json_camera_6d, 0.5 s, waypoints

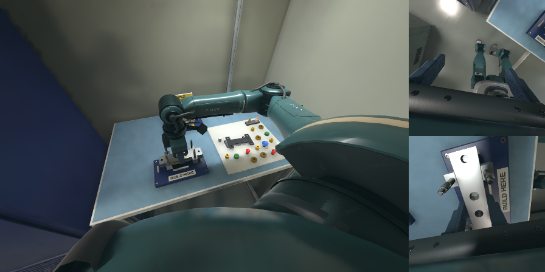R -89 74 511, 0 70 72, 29 69 -66, 36. L -332 84 115, 0 70 71, 82 -40 40, 110. Base. Head -34 46. Camera 477, 0 -70 -71
{"right": {"position": [-0.089, 0.074, 0.511], "rotation": [0.956, -0.210, 0.206, 0.294, 0.687, -0.664], "gripper": 0.036}, "left": {"position": [-0.332, 0.084, 0.115], "rotation": [-0.566, -0.589, 0.577, 0.824, -0.404, 0.397], "gripper": 0.110}, "base": [0.000, 0.000, 0.000], "head": [-0.601, 0.795]}

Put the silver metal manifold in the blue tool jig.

{"right": {"position": [-0.099, 0.087, 0.509], "rotation": [0.955, -0.209, 0.208, 0.295, 0.686, -0.665], "gripper": 0.000}, "left": {"position": [-0.332, 0.084, 0.115], "rotation": [-0.566, -0.589, 0.577, 0.824, -0.405, 0.396], "gripper": 0.110}, "base": [0.000, 0.000, 0.000], "head": [-0.599, 0.794]}
